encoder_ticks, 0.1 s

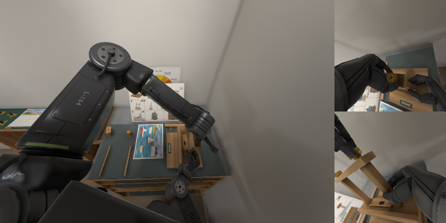R joints -17 0 -44 106 100 64 -13, 406 -22 154, 91 33 -24, 28 -94 -20, 15, tips 12 24 104, 18 51 106, 4 52 105, -10 52 103, -23 48 92. L joints 107 12 -116 117 62 -61 81, 417 -41 265, -6 18 -98, -84 53 15, 14, tips 13 -21 104, 13 -57 106, 5 -36 62, -9 -34 56, -18 -33 50. Torso joints 851. Base. Head 17 46. Camera 130 22 722, 66 20 -72, 29 -96 0
1854,2043,1542,3259,3190,2775,1895,15,12,24,104,18,51,106,4,52,105,-10,52,103,-23,48,92,3262,2188,723,3380,2755,1351,2966,14,13,-21,104,13,-57,106,5,-36,62,-9,-34,56,-18,-33,50,851,0,0,2048,2237,2574

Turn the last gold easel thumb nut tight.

1854,2043,1542,3260,3190,2776,1895,0,14,46,96,17,37,100,3,47,103,-10,49,102,-23,48,92,3257,2181,729,3383,2745,1321,2999,0,13,-24,103,13,-53,105,5,-37,62,-9,-34,56,-18,-33,50,851,0,0,2048,2237,2574
